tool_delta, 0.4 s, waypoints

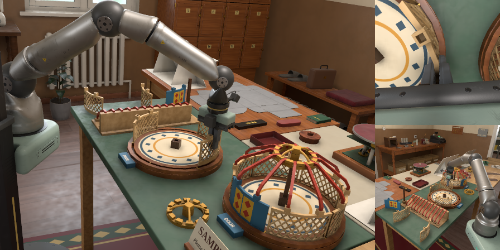R 135 517 1068, 2 100 4, 79 1 -62, 6. Base. Camera 596, 4 39 92, 100 -10 0

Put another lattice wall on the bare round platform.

R500500508499499501494 B500500500
